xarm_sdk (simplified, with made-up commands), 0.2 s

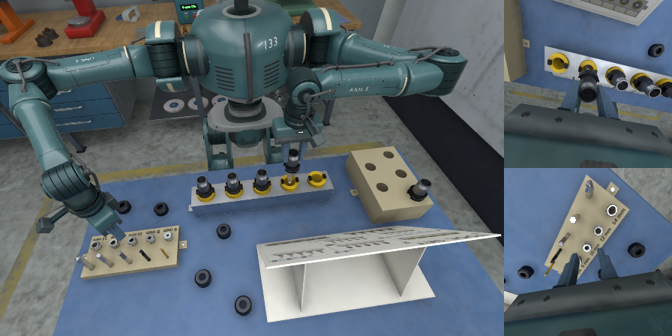R 428 -390 111, 0 -1 -100, -71 -70 0, 34. L 325 91 197, 0 1 -100, 0 -100 -1, 32. Base. Camera 760 -64 690, -64 6 -77, 13 99 -3
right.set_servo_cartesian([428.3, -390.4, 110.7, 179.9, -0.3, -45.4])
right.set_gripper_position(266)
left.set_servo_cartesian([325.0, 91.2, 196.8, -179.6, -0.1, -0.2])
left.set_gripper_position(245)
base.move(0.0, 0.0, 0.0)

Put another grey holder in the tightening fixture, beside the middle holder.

right.set_servo_cartesian([428.0, -390.5, 111.0, 179.9, -0.3, -45.4])
left.set_servo_cartesian([325.0, 91.2, 162.8, -179.6, -0.1, -0.2])
left.set_gripper_position(160)
base.move(-0.2, -0.2, 0.0)
